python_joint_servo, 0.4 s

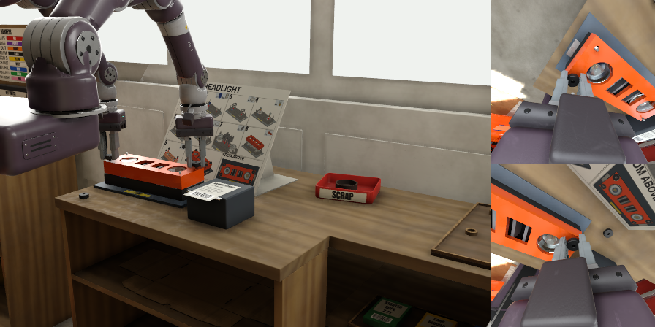R joints -1 47 30 70 0 33 -30, 522 -185 93, 0 0 -100, 51 -86 0, 24. L joints -14 45 31 72 0 31 28, 499 76 94, 1 -1 -100, 25 -97 1, 22. Torso joints 851. Base. Camera -675 -857 470, 88 39 -27, 40 -92 -1
right.servo_j([-0.010, 0.823, 0.515, 1.220, -0.008, 0.576, -0.516])
right.gripper.move(0.024)
left.servo_j([-0.252, 0.787, 0.544, 1.255, 0.007, 0.543, 0.496])
left.gripper.move(0.022)
torso.move(0.851)
base.move(0.000, 0.000, 0.000)

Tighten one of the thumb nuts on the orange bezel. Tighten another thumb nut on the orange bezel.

right.servo_j([-0.010, 0.813, 0.525, 1.229, -0.015, 0.568, 0.459])
right.gripper.move(0.000)
left.servo_j([-0.254, 0.782, 0.547, 1.262, -0.005, 0.533, -0.458])
left.gripper.move(0.000)
